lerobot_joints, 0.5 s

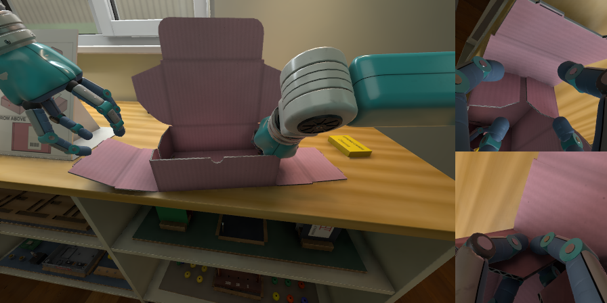R joints 62 34 -74 111 20 -86 -67, 501 -89 26, 68 2 -73, -67 40 -62, 8, tips 0 -13 123, 8 0 123, 0 9 123, -5 0 122. L joints 65 72 -63 126 79 -64 -35, 427 213 106, 24 -30 -92, 27 93 -23, 63, tips 0 38 123, 38 0 123, 0 -39 123, -38 0 123. Torso joints 350. Base. Head 0 31. Camera 168 0 223, 86 0 -52, 0 -100 0
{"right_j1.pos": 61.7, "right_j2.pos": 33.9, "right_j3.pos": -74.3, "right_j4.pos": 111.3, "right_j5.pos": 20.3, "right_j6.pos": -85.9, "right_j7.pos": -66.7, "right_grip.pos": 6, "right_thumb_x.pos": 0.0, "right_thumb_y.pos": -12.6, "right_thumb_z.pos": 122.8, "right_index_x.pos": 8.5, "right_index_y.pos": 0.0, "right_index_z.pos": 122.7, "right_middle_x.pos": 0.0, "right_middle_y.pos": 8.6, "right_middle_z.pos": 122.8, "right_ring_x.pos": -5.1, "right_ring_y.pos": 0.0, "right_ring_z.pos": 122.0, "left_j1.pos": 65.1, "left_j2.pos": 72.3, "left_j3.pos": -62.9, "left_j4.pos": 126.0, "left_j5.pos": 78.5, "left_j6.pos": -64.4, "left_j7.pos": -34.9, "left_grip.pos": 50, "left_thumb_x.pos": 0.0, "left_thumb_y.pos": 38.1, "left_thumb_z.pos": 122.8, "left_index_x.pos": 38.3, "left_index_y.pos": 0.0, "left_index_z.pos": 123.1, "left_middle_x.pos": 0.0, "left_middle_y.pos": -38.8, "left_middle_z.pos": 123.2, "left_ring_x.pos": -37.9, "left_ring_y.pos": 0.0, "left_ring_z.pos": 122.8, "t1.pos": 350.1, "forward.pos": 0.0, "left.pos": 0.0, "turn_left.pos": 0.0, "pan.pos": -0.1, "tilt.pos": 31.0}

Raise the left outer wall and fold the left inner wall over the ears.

{"right_j1.pos": 61.7, "right_j2.pos": 33.7, "right_j3.pos": -74.7, "right_j4.pos": 110.7, "right_j5.pos": 20.1, "right_j6.pos": -86.0, "right_j7.pos": -66.8, "right_grip.pos": 0, "right_thumb_x.pos": 0.0, "right_thumb_y.pos": 0.3, "right_thumb_z.pos": 115.4, "right_index_x.pos": -9.9, "right_index_y.pos": 0.0, "right_index_z.pos": 110.8, "right_middle_x.pos": 0.0, "right_middle_y.pos": -10.5, "right_middle_z.pos": 110.6, "right_ring_x.pos": 12.5, "right_ring_y.pos": 0.0, "right_ring_z.pos": 110.4, "left_j1.pos": 47.1, "left_j2.pos": 85.1, "left_j3.pos": -57.5, "left_j4.pos": 113.6, "left_j5.pos": 105.3, "left_j6.pos": -42.1, "left_j7.pos": -101.3, "left_grip.pos": 50, "left_thumb_x.pos": 0.0, "left_thumb_y.pos": 37.3, "left_thumb_z.pos": 122.7, "left_index_x.pos": 38.7, "left_index_y.pos": 0.0, "left_index_z.pos": 122.9, "left_middle_x.pos": 0.0, "left_middle_y.pos": -39.0, "left_middle_z.pos": 122.9, "left_ring_x.pos": -38.7, "left_ring_y.pos": 0.0, "left_ring_z.pos": 122.6, "t1.pos": 349.6, "forward.pos": 0.0, "left.pos": 0.0, "turn_left.pos": 0.0, "pan.pos": 0.0, "tilt.pos": 31.0}
